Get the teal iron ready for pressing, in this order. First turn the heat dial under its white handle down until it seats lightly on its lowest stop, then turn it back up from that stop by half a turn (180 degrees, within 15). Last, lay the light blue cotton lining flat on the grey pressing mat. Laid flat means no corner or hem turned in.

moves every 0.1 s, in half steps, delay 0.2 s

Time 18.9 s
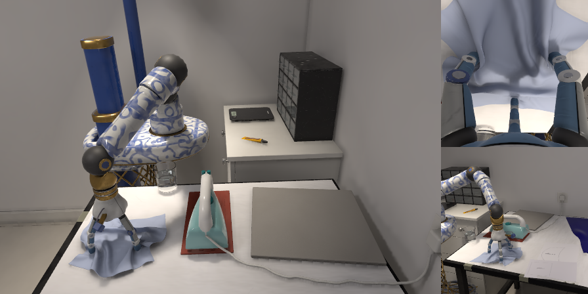C526 R421649413499600500412499547122t500431650i559534651m441534651e462544469

Rt500505499i491495500m509495500
Rt500505499i491495499m509495499
R502504501t500505499i491495499m509495499
Rt500506499i491495499m508495499
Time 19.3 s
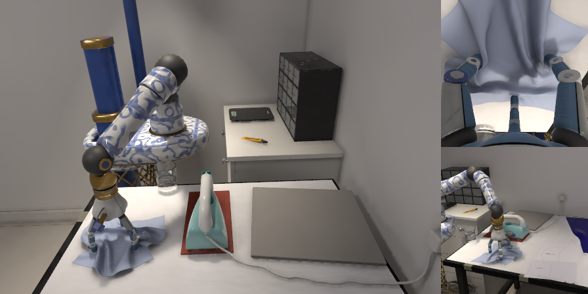C526 R421649413499600500412499547106t500437649i552530650m448530650e462544469

Rt500507498i491495498m508495498
Rt500508498i491494498m509495498
Rt500510498i490494497m510494497
Rt500511498i490494497m510495497
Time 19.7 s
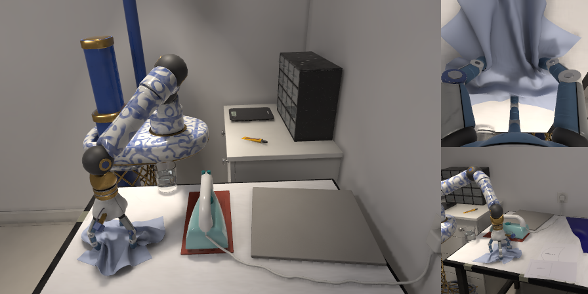C526 R421649413500600500412500547087t500445647i543525648m457525648e462544469

R500502500t500509499i494496498m506497498
R500502500t500508499i495497499m505497499
R500502500t500506500
R500502500m502499500
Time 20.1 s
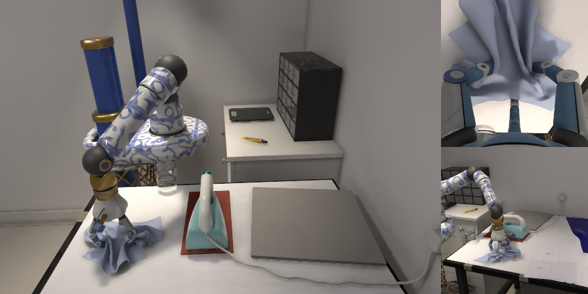C526 R421650413500600500412500547066t500457646i534520645m466520646e462544469

R500502500i499499501
R500504500m500500501
Ri500500501
hold
Rt500499501i501501501m499501501
R502504501t500493501i507504501m493504501
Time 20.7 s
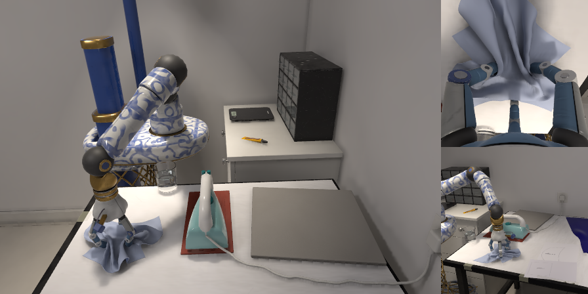C526 R421650413500600500412500547061t500461646i533519646m467519646e462544469

Rt500487501i513507501m487507501
R500502500t500486500i514508500m486508500
Ri514508500m486508500
Ri511506500m489507500
Ri509505500m492505500
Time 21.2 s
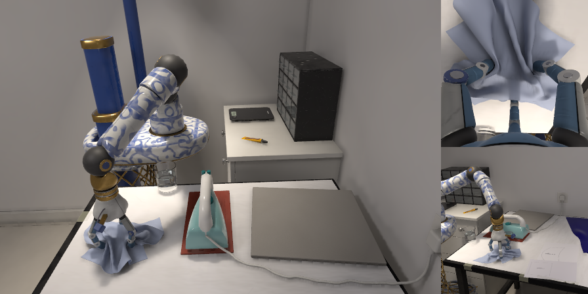C526 R421650413500600500412500547085t500448647i543525646m457525647e462544469

hold
Rt500503500i497498500m503498500
R499504502
hold
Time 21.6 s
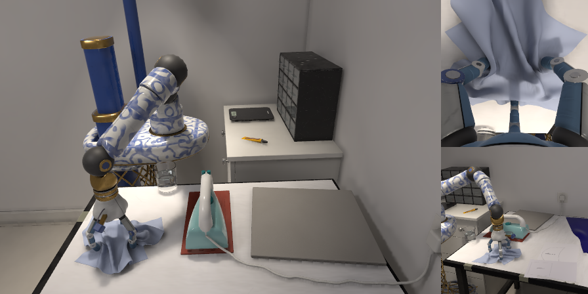C526 R421650413500600500412500547099t500445647i551529646m449530647e462544469

Ri495497500m505498500
Ri498499500m502499500
Rt500505499i492496500m508496500
Rt500510499i486493500m513493500
Rt500513499i483491499m517491499
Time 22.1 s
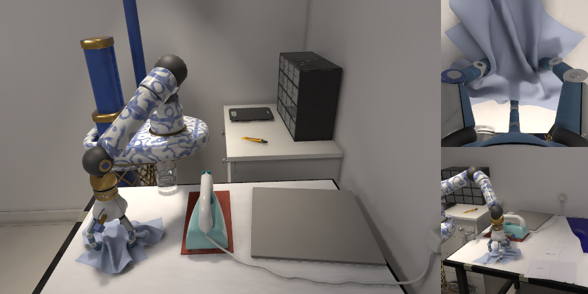C526 R421650413500600500412500547091t500449646i547527646m452527646e462544469

Rt500513499i484491498m516491498
Rt500510499
Rt500505500i495497500m505497500
Rt500498501i502501501m498501501
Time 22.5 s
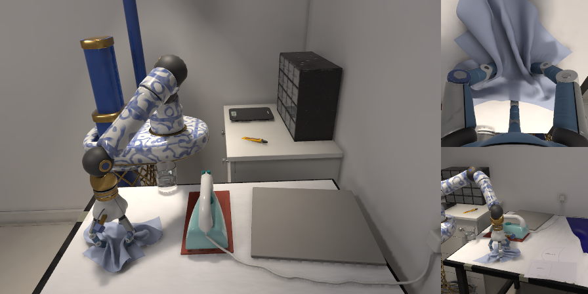C526 R421650413500600500412500547055t500464645i530518644m469518645e462544468

R500500500t500492501i508504502m493504502
Rt500491501i510505502m491505502
Rt500491501i510505502m491505502
Rt500496500i508505501m492504501
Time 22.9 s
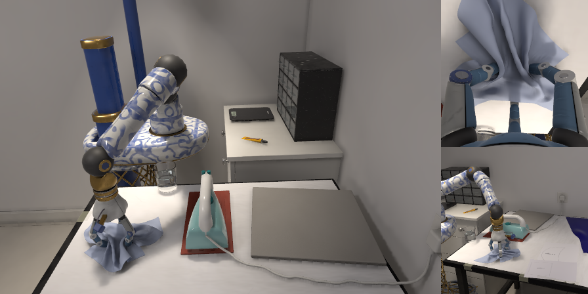C526 R421650413500600500412500547065t500458646i534520646m466520646e462544469

Rt500499500i507504501m493504501
hold
Ri501500500m499501500
Rt500504500i493496499m507496499
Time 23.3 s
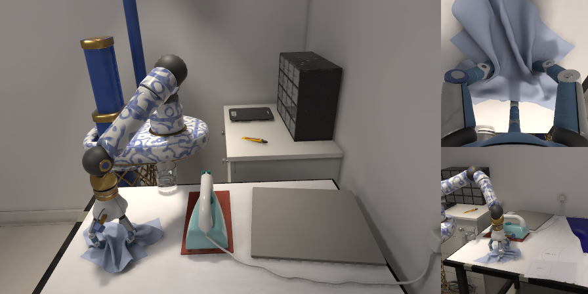C526 R421650413500600500412500547074t500455646i539523646m461523647e462544469

Rt500509499i487493498m513493498
Rt500512498i484491497m516491497
Rt500512498i486492497m515492497
Rt500511498i488493497m512493497
Rt500506500i495497500m506497500
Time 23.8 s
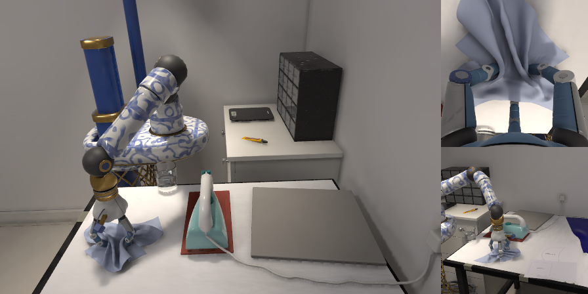C526 R421650413500600500412500547045t500467645i525514644m475514644e462544468

R500502500i499499501m501499501
Ri501501502
R500504500t500500501i502501502m498501502
Rm498501502
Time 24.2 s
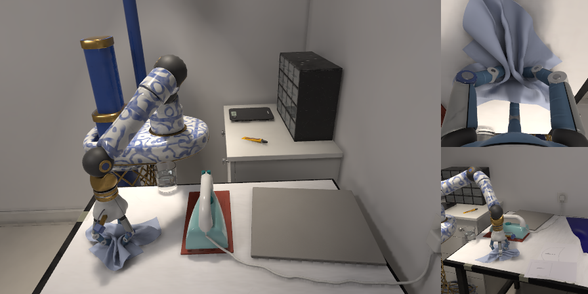C526 R421650413500600500412500547033t500473645i520512644m480511644e462544468

Rt500499502i502501502m497501502
R500504500t500498501i503501501m497502501
R500504500t500496501i505503501m494503501
R500504500t500494501i508504501m492505501
Rt500493502i508505502m492505502
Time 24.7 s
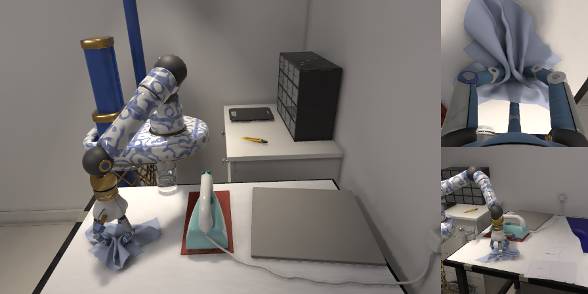C526 R421650413500600500412500547035t500473645i521512645m478512645e461544468

Rt500493502i508504502m493504502
R500504500t500494501i507504502m494504502
R500504500t500495501i506504502m494504502
Rt500496500i506503501m494504501
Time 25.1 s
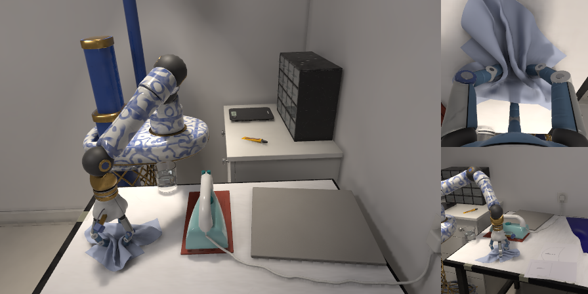C526 R421650413500600500412500547048t500467647i527516646m473516646e462544469

Rt500502500i500499500m501500500
R500504500t500507498i493496498m508496498
Rt500512497i487492496m513492496
R502502501t500511496i486492495m514492495
Rt500509497i489494496m511494496
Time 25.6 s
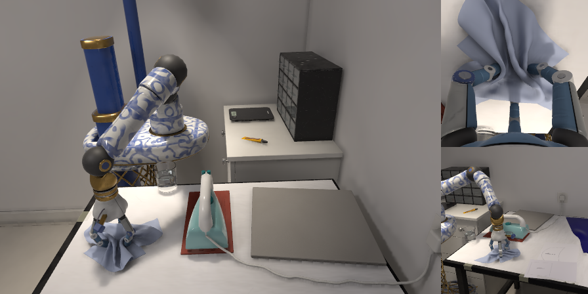C526 R421650413500600500412500547045t500469646i526515645m475515646e462544468

R500502500t500507499i493496498m507496498
hold
R500502500t500504500i497498500m503498500
R500502500t500501501i500500502m500500502
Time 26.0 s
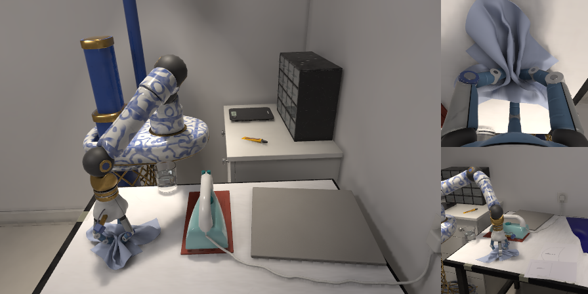C526 R421651413500600500412500547018t500480643i513508641m487508641e462545468

R500504500t500499502i502501503m498501503
Rt500498502i503502503m497502503
Ri503502502m497501502
Rt500497502m497501502
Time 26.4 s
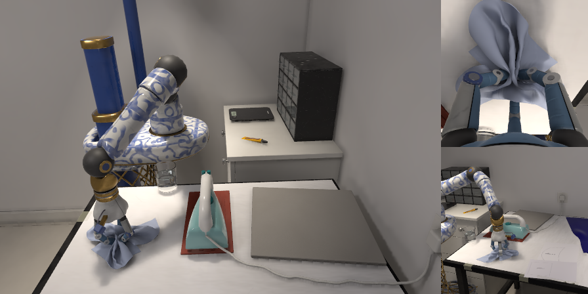C526 R421650413500600500411500547017t500482644i514508644m487508644e462544468

Rt500496502i504502502m496502502
Rt500495502
R500504500t500499501i499499500m501499500
Rt500504499i493496497m507496497
R500504500t500507498i490495496m510495496
Ri491495496m509495496
R499502502
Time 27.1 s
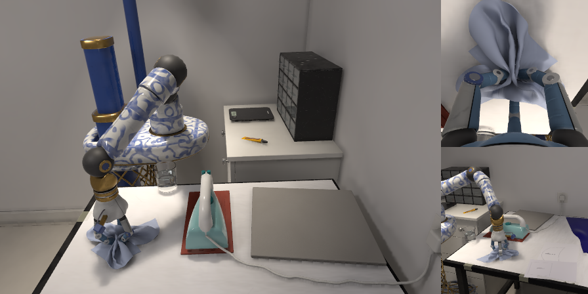C526 R421651413500600500411500547010t500484644i510506643m490505643e462545468

Rt500502500i496498499m504498499
Rt500500501i499500500m502500500
Rt500499501i500501501m500501501
Ri501501501m499501501
Rt500498501i502501501m499501501
Rt500497502i502501502m498502502
R500500500t500499501i500500501m500501500
R500492500t500500501i499499500m501500500
R500480500t500501500i498499499m502499499
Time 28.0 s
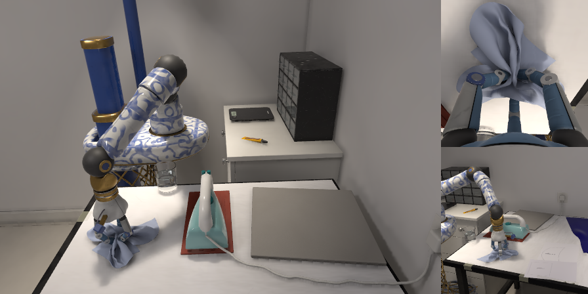C526 R421650413500600500412500547012t500484645i512507645m489506645e462544468

R499468502
R502458501t500502499i498499499
R502448501
R502436501
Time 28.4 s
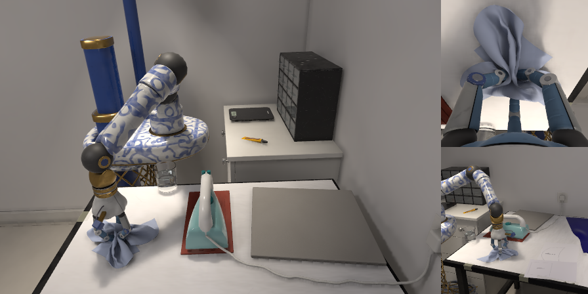C526 R421646413500600500412500547011t500484645i511506644m490506644e462541470

R504422505500496500500t500501500
R509408508500492500500
R514400511500488500500
R514396511502488501500m502499500
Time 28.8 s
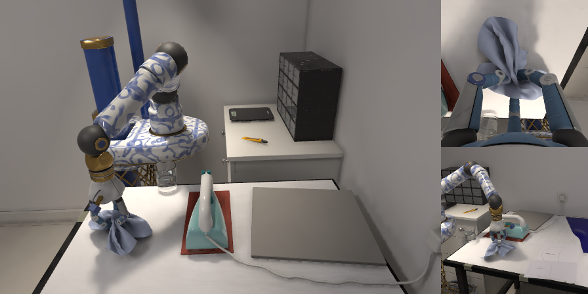C526 R422631413500600499411500545010t500485645i511506644m490506644e463532476

R516396512503488499500
R516396512501488498500
R518398513500486500500i498499500m502499499
R529400515502486501500t500502500
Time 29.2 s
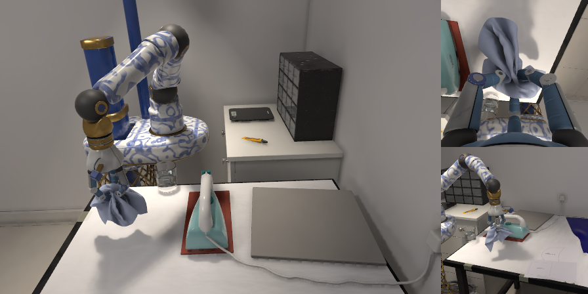C526 R425609416500600500407500537010t500485645i511506644m490506645e463521485

R541406517502484501500e511468541
R554414518501478498500i497499499m502499499e514470543
R568426522501472498500t500502499i497498499m503498499
R577436522502470501500
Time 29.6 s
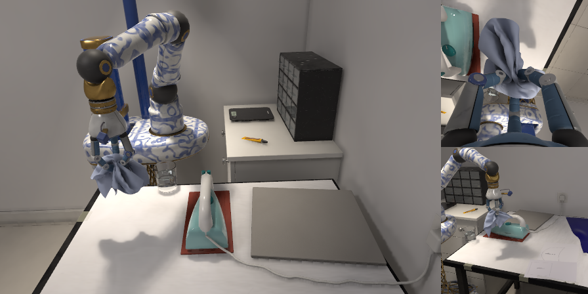C526 R432588419500600499403500526010t500485646i511506645m490505645e465514494

R588444524502468501500
R592452524501468498500t500502499
R593458523501468498500
R594462521501468498500
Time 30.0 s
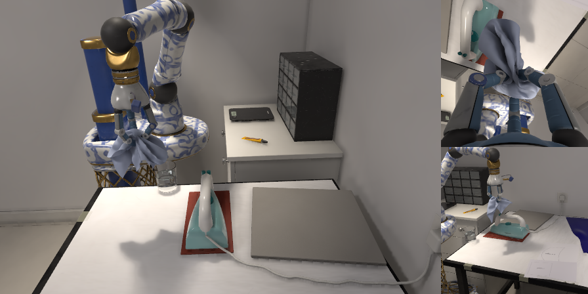C526 R451574425500600500400500501009t500485645i510506645m490505645e468508505

R598470518500468500500
R602478516500468500500
R606486514500466500500
R607494512501464498500
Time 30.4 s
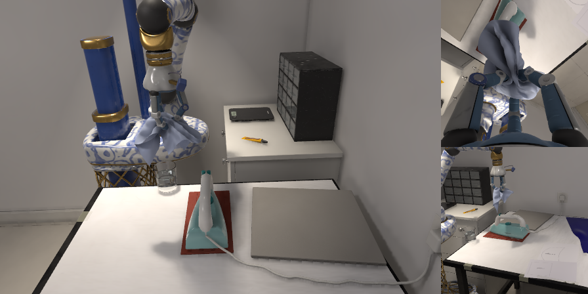C526 R469568429500600499402500480009t500486645i510506645m490505645e471506511

R605502511501466498500
R603508507501466498500
R604516505500466500500
R602524504500468500500
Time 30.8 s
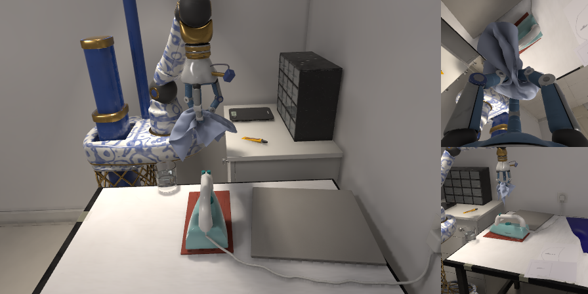C526 R492567431500600500410500456009t500486645i510506645m490505645e477509511

R600532503501472498500
R597540501501474498500
R593548499499474497500
R589556499499474497500
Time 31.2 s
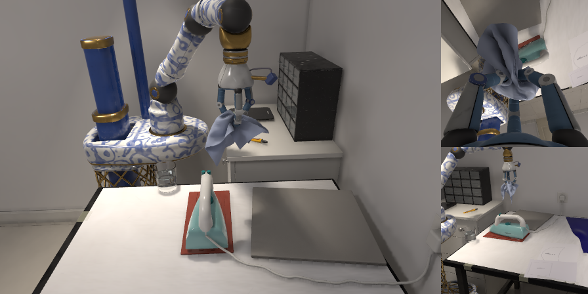C526 R513573433499600500422500437009t500486645i510506645m490505645e485516508

R578568497498476499500
R565580496500480500500
R550590494501486498500
R535592495499490497500
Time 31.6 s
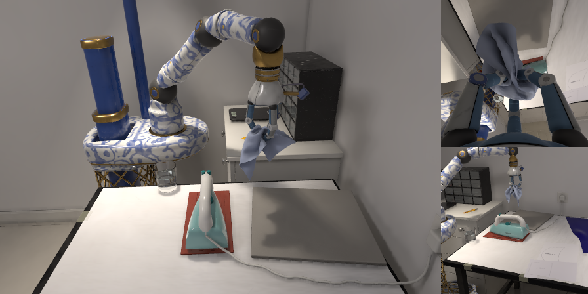C526 R532588433499600500436500423009t500486645i510506645m490504645e493526504

R523582497498494499500e526530499
R515564497498496499500e521526501
R511548497498496499500
R505530499
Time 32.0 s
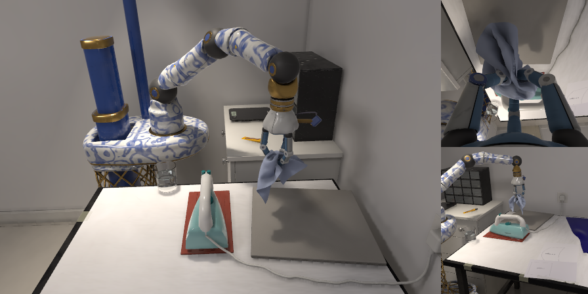C526 R538604432499600500440500420009t500486645i510506645m490504645e498533502

R503514499
hold
hold
hold
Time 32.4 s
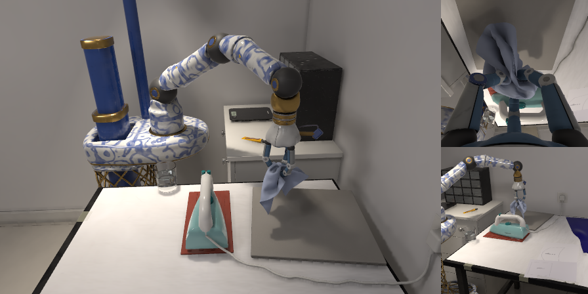C526 R539610432500600500441500419009t500486645i510506645m490504645e499534502

hold
hold
hold
hold
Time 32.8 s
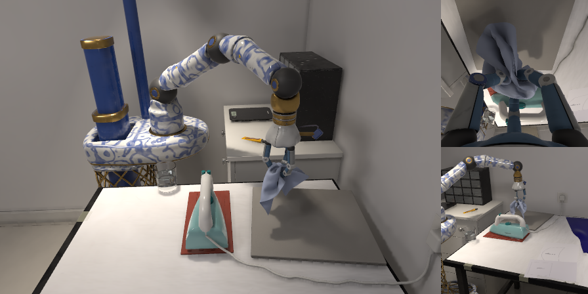C526 R539610432500600500441500419009t500486645i510506645m490504645e499534502

hold
R500500500
R499510502
R497520501
R497534501
R498544499
R510546499
R523542497
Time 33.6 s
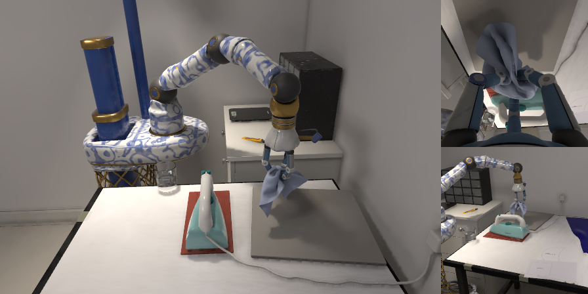C526 R539615432500600500441500419009t500486645i510506645m490504645e500536502

R533536496
R537532496
R540532496
R540532496
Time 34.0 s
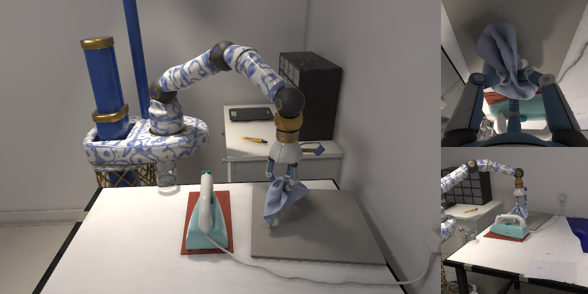C526 R543624431500600500441500419009t500486645i510506645m490504645e503543499

R535534495
R528536496
R505538499
R483538502
